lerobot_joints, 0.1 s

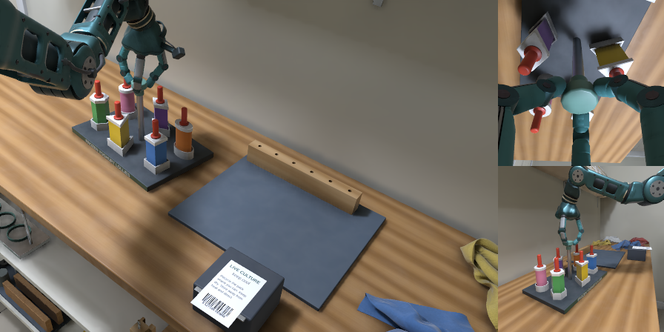R joints -28 45 65 -21 -83 -132, 593 255 181, -7 14 -99, -93 34 11, 32, tips 0 -26 152, 20 11 151, -21 12 152. Torso joints 790. Base. Camera -79 -485 711, 68 41 -61, 58 -81 10
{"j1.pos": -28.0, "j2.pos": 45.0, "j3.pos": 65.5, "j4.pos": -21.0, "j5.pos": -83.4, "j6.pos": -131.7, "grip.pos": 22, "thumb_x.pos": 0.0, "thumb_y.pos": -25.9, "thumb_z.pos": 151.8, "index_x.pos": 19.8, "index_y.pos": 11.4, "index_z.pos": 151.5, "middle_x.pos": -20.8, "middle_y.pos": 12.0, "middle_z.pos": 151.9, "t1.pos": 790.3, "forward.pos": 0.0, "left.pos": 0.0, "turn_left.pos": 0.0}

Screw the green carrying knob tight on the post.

{"j1.pos": -30.1, "j2.pos": 47.8, "j3.pos": 59.8, "j4.pos": -31.0, "j5.pos": -92.2, "j6.pos": -107.7, "grip.pos": 11, "thumb_x.pos": 0.0, "thumb_y.pos": -7.9, "thumb_z.pos": 144.3, "index_x.pos": -0.7, "index_y.pos": -0.6, "index_z.pos": 140.0, "middle_x.pos": 1.7, "middle_y.pos": -1.5, "middle_z.pos": 139.4, "t1.pos": 790.4, "forward.pos": 0.0, "left.pos": 0.0, "turn_left.pos": 0.0}
